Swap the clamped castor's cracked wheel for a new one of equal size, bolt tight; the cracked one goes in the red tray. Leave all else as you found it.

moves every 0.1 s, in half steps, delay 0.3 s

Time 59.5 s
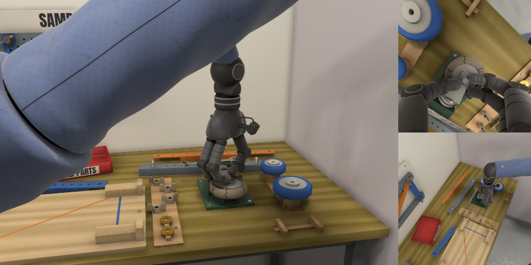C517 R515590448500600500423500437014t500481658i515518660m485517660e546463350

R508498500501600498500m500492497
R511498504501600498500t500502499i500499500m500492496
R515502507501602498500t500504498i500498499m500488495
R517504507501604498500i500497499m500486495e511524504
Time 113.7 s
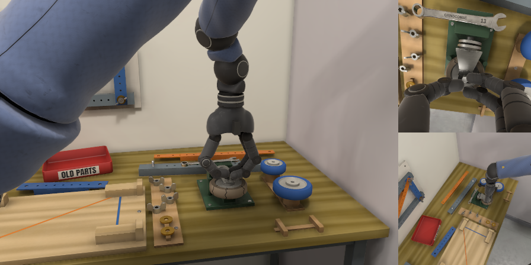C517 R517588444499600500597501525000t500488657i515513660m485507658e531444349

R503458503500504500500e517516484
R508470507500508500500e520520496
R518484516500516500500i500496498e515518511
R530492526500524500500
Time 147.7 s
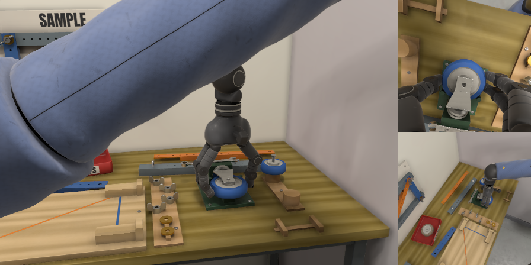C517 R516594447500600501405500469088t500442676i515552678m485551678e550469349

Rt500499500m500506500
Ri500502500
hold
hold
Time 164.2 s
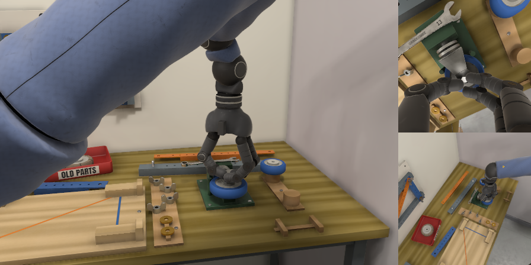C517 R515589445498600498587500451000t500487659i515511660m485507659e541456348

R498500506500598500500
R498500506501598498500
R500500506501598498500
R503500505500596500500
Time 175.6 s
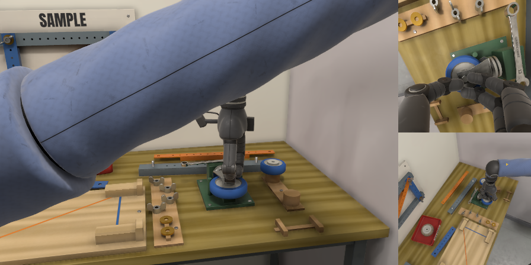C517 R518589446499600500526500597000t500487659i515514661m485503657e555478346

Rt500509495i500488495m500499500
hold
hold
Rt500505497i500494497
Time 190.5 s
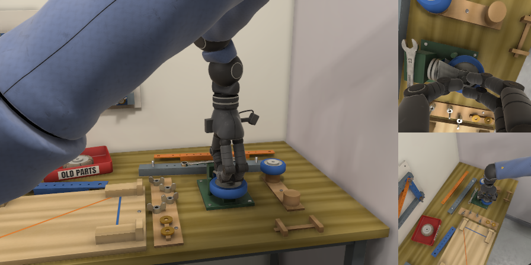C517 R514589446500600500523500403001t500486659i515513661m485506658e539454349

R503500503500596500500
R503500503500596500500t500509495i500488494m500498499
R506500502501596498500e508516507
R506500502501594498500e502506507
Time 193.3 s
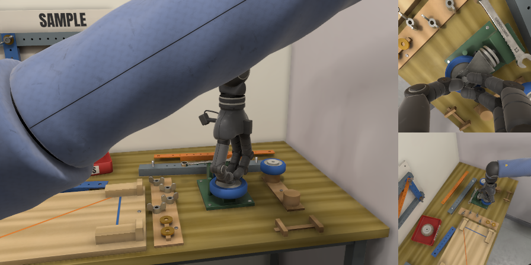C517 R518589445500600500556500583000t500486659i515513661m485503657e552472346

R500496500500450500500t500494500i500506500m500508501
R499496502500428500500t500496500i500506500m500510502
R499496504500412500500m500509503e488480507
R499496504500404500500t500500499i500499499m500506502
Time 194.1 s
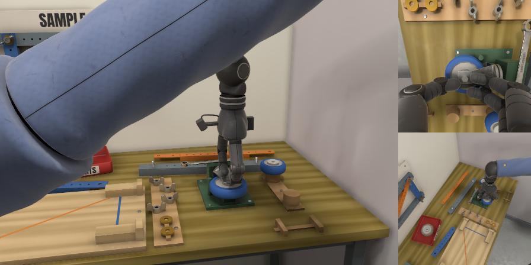C517 R519590447500600500481500598015t500480659i515519660m485516659e549467347

R493496502501400502500e483476509
R494496500501400502500
R492496500502398501500
R490498499500398500500
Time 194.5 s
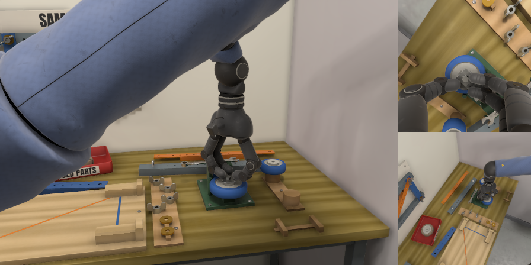C517 R518590448500600500420500560014t500481658i515518660m485517660e545461349

R492496498499400502500e478476512
R493496496499400502500e477474508
R494496494502402501500e479476506
R494496494502400501500e479476506
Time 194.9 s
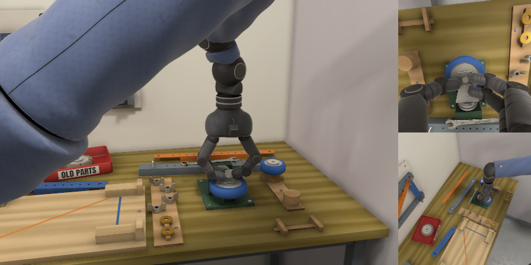C517 R516590449500600500401500488014t500481658i515518660m485517660e540455351

R494496492499400502500e479478508
R494498492499400502500e479478508
R496496493501400502500e477478506
R499496491502400501500
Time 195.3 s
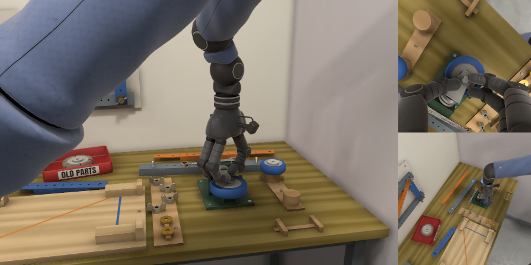C517 R515590448500600500434500425014t500481658i515518660m485517660e534448352

R499496489502400501500
R501496490500400500500
R500496492499400502500e474478511
R502498492499400502500e473478513
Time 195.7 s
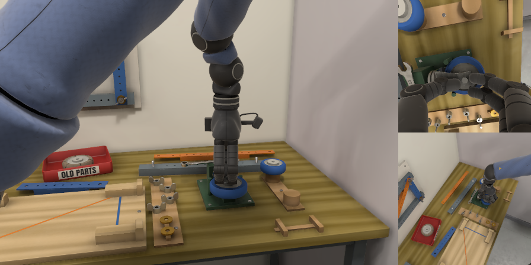C517 R515590447500600500503500400014t500481658i515518660m485517660e528443353

R504496493502400501500e476480511
R504496493502402501500e476480511
R504496493499404502500
R504496495499410502500e496500507
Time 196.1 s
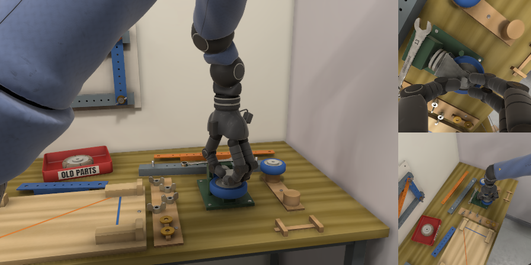C517 R515590445500600500571500429014t500481658i515518660m485517660e522437354

R505496497502426501500e538530486
R503498497502446501500e556546482
R501498496500474500500
hold
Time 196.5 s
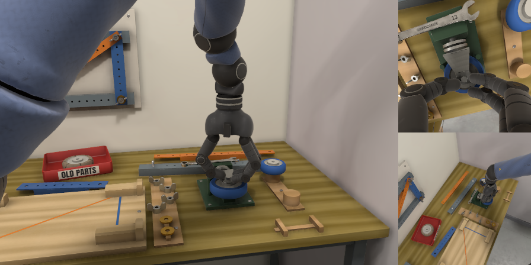C517 R516590445500600500599500489014t500481658i515518660m485517660e517433356

hold
hold
hold
hold
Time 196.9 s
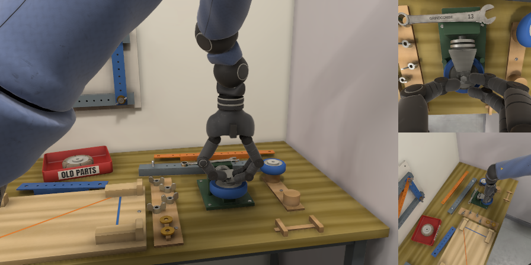C517 R517590444500600500600500507014t500481658i515518660m485517660e524438352

hold
R498498499500484500500t500505500i500495500m500495500e525522499
R498498499500472500500e538534493
R501498498500480500500i500495500m500495500
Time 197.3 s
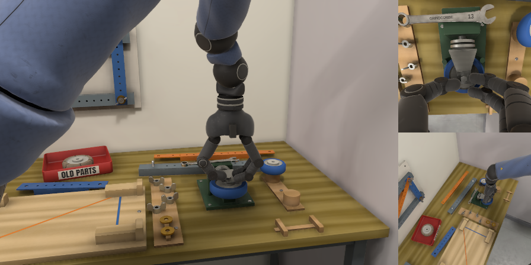C517 R517590444500600500600500507014t500481658i515518660m485517660e523438353

Rt500503500i500495500m500495500
R499496498500500500500t500499500i500495500m500495500
R499496498500506500500i500500499m500495500
R497498497500524500500t500503498i500497498m500499499
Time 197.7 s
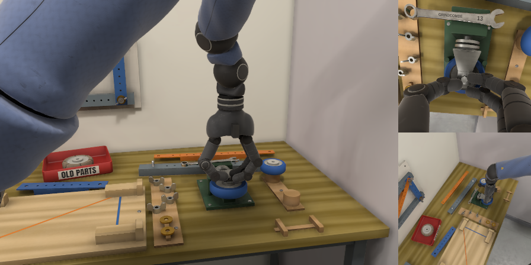C517 R517590445500600500598500520005t500485659i515513660m485512660e528441351

R494498498500548500500i500498498
R494498500500572500500i500497499m500500499
R494498500501590498500t500504498i500496499m500499499
R494498500501598498500
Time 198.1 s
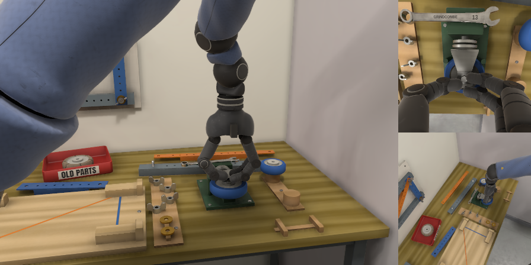C517 R517590444500600500600500508003t500485659i515512660m485508660e528442351

R493498502500600500500t500505497i500495498
R495498503500598500500t500506497m500498499
R494498505501598498500i500494497
R496498505499598498500t500507496m500498499
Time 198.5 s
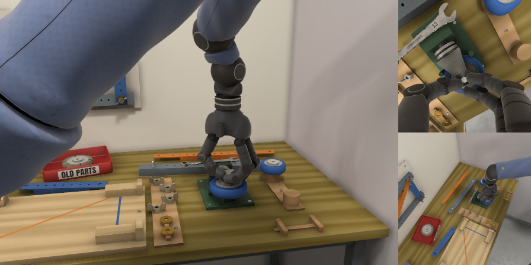C517 R515590445500600500583500444002t500485659i515512660m485508659e533447349

R498498506498598499500
R499498504500598500500t500507496i500492496m500498499
R501498504501600498500
R503498505501598498500t500508496i500491496m500498499
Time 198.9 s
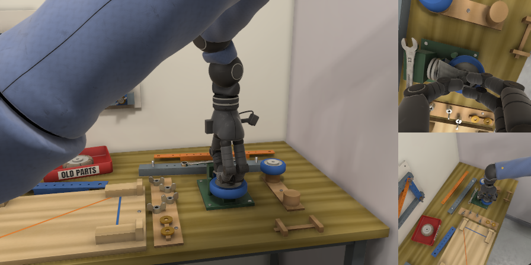C517 R514590446500600500525500403001t500486659i515513660m485506658e539453349

R503498505500598500500
R503498503500598500500t500509495i500489495m500498499e520528504
R504500501500598500500
R504500501501594498500e505510506
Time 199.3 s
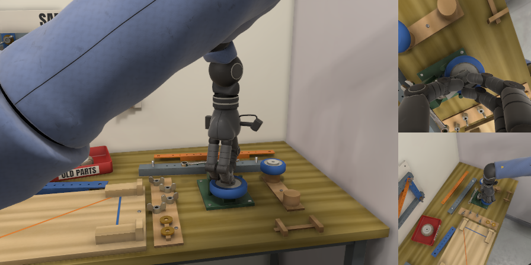C517 R515590448500600500453500411000t500487659i515514661m485504657e543459350

R504500499501592498500
R504498499501594498500
R505498497500596500500
R505498497500598500500
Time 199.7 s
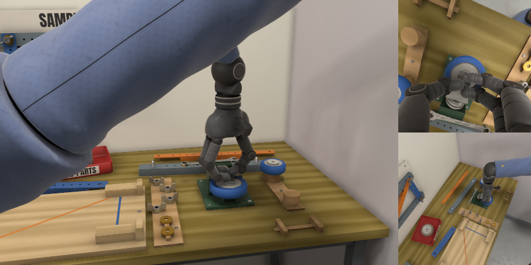C517 R516590448500600500407500464000t500487659i515513661m485503657e546463350

R505498497500598500500e516526501
R504498495500598500500
R504498495501600498500
R504498495501598498500
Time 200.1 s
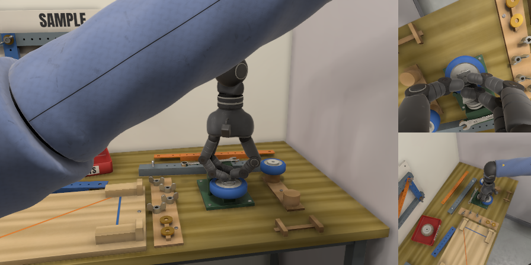C517 R517590448500600500406500534000t500487659i515513661m485503657e549468349

R502498494500598500500
R502498494500598500500
R500498494500600500500
R500498494501600498500
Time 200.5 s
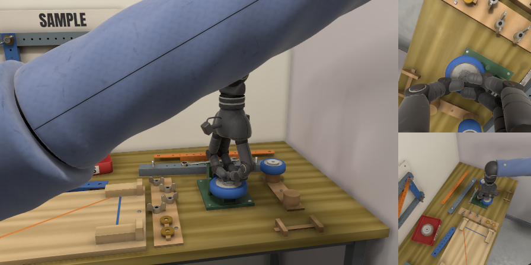C517 R518590447500600500453500588000t500487659i515513661m485503657e552473348

R500498494501594498500e501504498
R499498496500580500500e479460500
R499498496500562500500e477456499
R499498498501532498500
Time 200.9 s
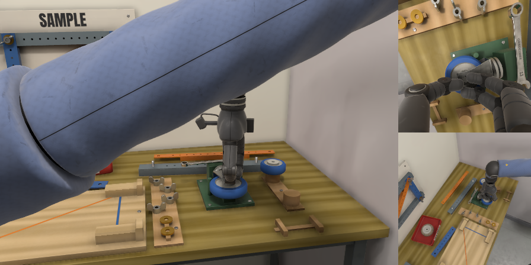C517 R518590446500600500524500597000t500487659i515513661m485503656e555478346

hold
hold
Ri500491495m500499500
Rt500504498i500496498
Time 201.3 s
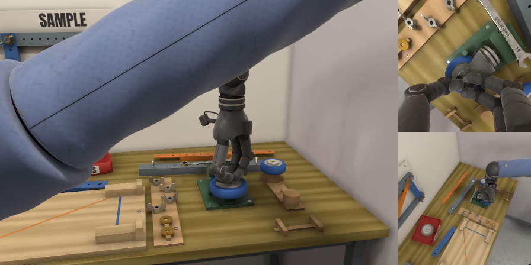C517 R518590445500600500557500582000t500487659i515512661m485503656e552472346

R502498501500498500500t500499500i500501500m500501500
R502498501500494500500t500498500i500502500m500502500
R502498501500474500500t500497500i500504500m500504500
R502498501502448501500t500496500i500506500m500505500e491486503
R501498502502424501500t500494500i500508500m500510501
R499498504500410500500t500494500i500507501m500510503
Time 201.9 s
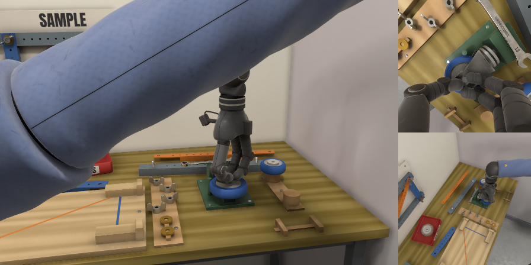C517 R518590445500600500556500583000t500486659i515512660m485503656e552472346

R499496504500404500500t500495500i500505501m500509503
R499496504499402502500i500504501
R497498503499402502500t500501500e484478512
R494498505502400501500t500503500i500501500
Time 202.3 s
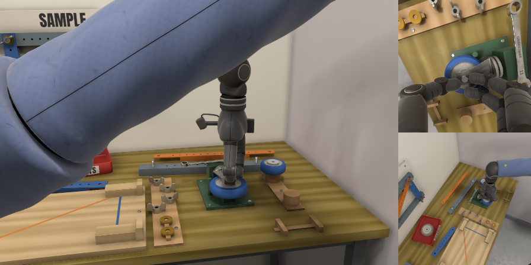C517 R518590446500600500509500600012t500480658i515518660m485512657e549468347

R493498502502400501500
R493498502500400500500i500500501e482476511
R493496502500400500500i500499501
R492496500500402500500m500501501
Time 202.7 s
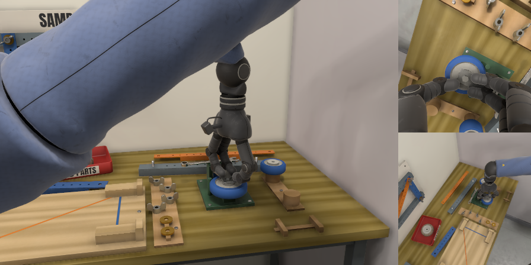C517 R518590448500600500439500579017t500479658i515521660m485517659e546462349

R492498498501402502500i500498500e481476509
R495498496501400502500
R493498496500400500500
R493496496500398500500i500499500
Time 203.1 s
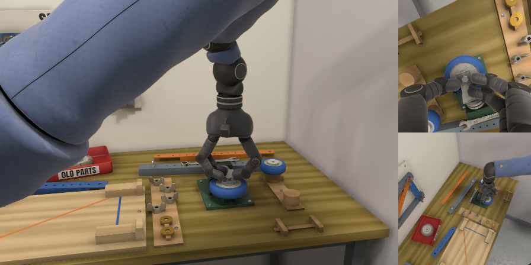C517 R517590449500600500402500518015t500481658i515520660m485517660e541457351

R494496494502400501500
R494498492501400502500i500498500e477476506
R495496490499400502500i500499500
R496496493500398500500
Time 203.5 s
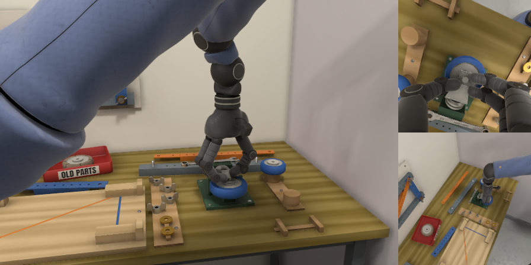C517 R515590448500600500416500446015t500481658i515519660m485517660e536450352

R498496493502400501500
R499496491501402502500
R501496490501404502500
R500498492500418500500e523520492
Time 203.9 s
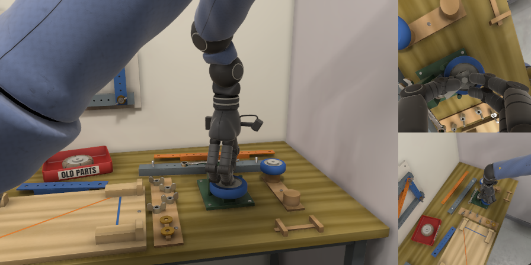C517 R515590447500600500475500403014t500481658i515518660m485517660e530444353

R500498494500438500500e553550485
R499500496500468500500
R499498498500490500500
Re507510504
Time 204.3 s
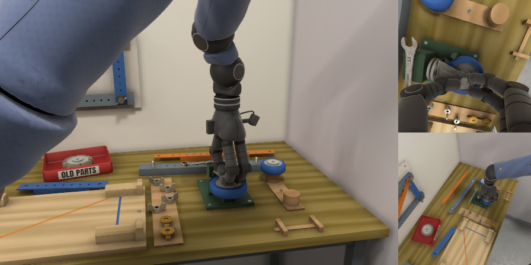C517 R515590446500600500542500409014t500481658i515518660m485517660e528442352

hold
hold
hold
hold
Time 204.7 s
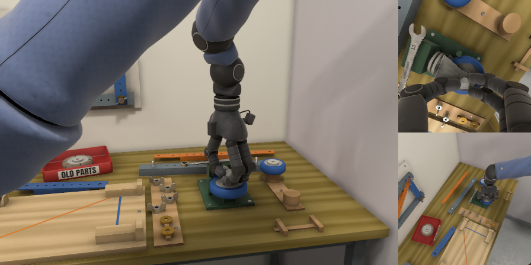C517 R515590446500600500555500416014t500481658i515518660m485518660e533446351

R500496494500462500500t500501500i500499500m500498500
R500496492500432500500t500504500i500495500m500495500
R500496494500450500500
R499498496t500504500i500495500m500495500
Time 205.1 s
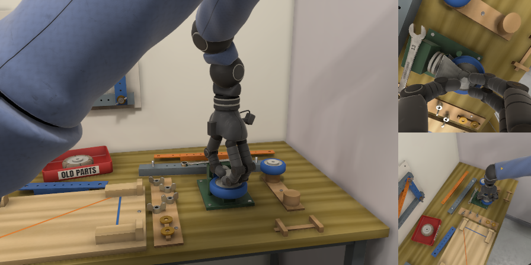C517 R515590446500600500557500418014t500481658i515518660m485517660e533447351

Rt500504500i500495500m500495500
R499498498500506500500t500499500i500500501m500495500
R498498499500526500500t500499500i500499500m500500499
R496498501500550500500t500502498i500498498m500499498
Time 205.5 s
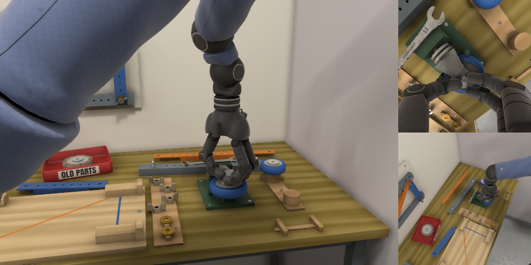C517 R515590445500600500579500438006t500484659i515513660m485512660e530444351

R495498503501574498500m500500499
R497498503501590498500t500504498i500497499m500498499
R497496503501596498500
R498498506501596498500i500498500m500499500e526528504
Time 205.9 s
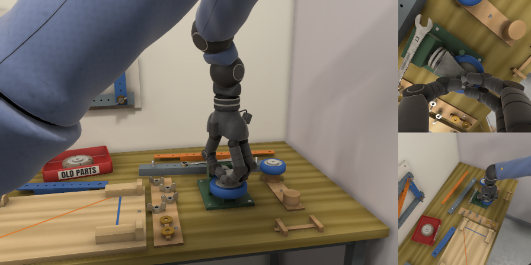C517 R515590445500600500560500420004t500485658i515512660m485510659e532446350

R500498506501598498500
R503498505500600500500
R503498505500600500500
R505498504501602498500
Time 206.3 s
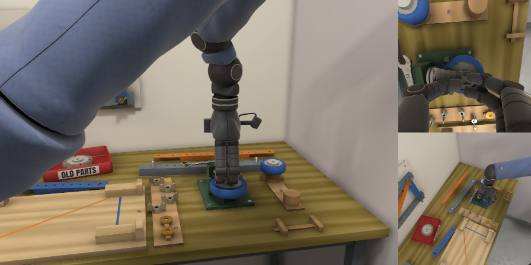C517 R514590446500600500494500400002t500485659i515512660m485508659e537451350

R506498502501600498500e520528504
R506498500501602498500
R507498498500602500500
R509498499500602500500
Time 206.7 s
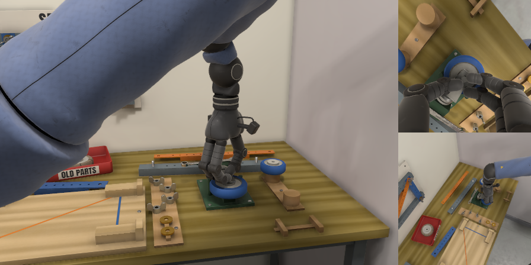C517 R515590448500600500428500430002t500486659i515512660m485508659e542458350

R507498496501600498500
R508498494499602498500
R507498492498602499500i500496499
R506498494500600500500e516526496
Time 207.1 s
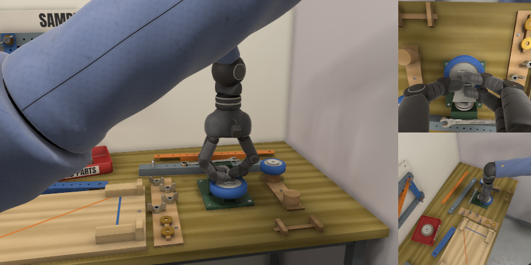C517 R516590449500600500400500498002t500486658i515513660m485508659e546463349

R507498492501600498500t500503498i500495498m500499499e514524496
R505498491499598498500e513524498
R504500493501598498500t500504498i500493497m500498499e515528498
R506500495501598498500t500505498m500497500e515526498
